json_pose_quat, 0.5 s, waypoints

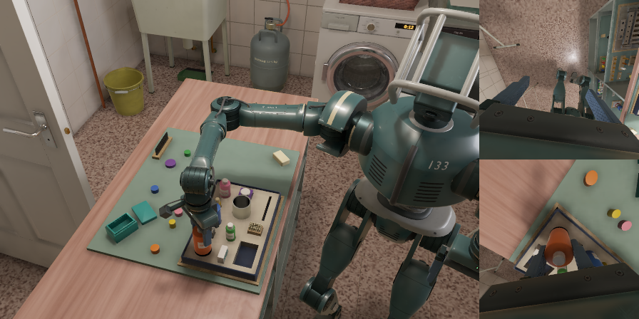R 461 -386 105, 0 0 -100, -32 -95 0, 46. L 363 206 278, 0 0 -100, 0 -100 0, 110. Base. Camera 962 113 1024, -59 -44 -68, -59 81 -1
{"right": {"position": [0.461, -0.386, 0.105], "rotation": [0.001, 0.987, -0.160, 0.001], "gripper": 0.046}, "left": {"position": [0.363, 0.206, 0.278], "rotation": [0.000, 1.000, 0.000, 0.000], "gripper": 0.110}, "base": [0.000, 0.000, 0.000]}

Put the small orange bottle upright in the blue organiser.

{"right": {"position": [0.460, -0.386, 0.097], "gripper": 0.041}, "left": {"position": [0.362, 0.206, 0.278]}}
